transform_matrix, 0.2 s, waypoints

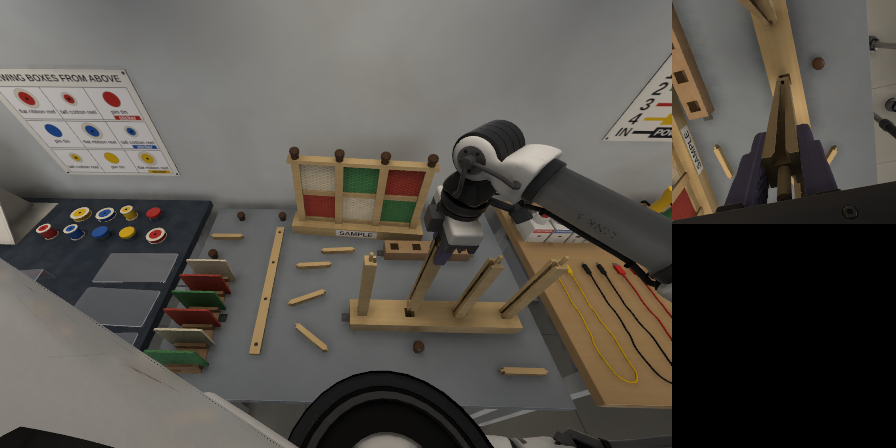R 603 -6 1032, 1 1 -100, -91 -42 -1, 23. Base. Head 26 48. Camera 241 34 1454, 60 29 -74, 44 -90 0
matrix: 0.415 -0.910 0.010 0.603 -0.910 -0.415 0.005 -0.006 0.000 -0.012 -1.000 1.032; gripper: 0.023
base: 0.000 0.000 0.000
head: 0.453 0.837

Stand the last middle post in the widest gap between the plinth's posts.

matrix: 0.419 -0.908 0.009 0.603 -0.908 -0.419 0.005 -0.006 -0.001 -0.010 -1.000 1.032; gripper: 0.000
